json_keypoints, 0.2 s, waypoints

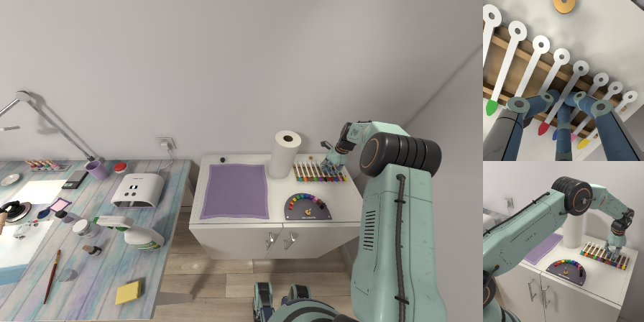R 594 -209 20, 0 0 -100, 7 -100 0, 8, tips 0 -14 148, 7 5 148, -10 7 146. Base. Camera 51 215 697, 65 4 -76, 6 -100 0
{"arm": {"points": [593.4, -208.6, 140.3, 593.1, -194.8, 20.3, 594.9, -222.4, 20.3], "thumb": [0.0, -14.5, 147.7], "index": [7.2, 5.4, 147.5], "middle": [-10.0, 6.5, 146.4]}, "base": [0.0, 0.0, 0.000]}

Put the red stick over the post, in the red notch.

{"arm": {"points": [593.4, -208.6, 145.3, 593.3, -198.6, 25.3, 594.6, -218.6, 25.3], "thumb": [0.0, -8.2, 145.7], "index": [6.5, 3.0, 145.8], "middle": [-7.6, 3.6, 145.4]}, "base": [0.0, -0.2, 0.000]}
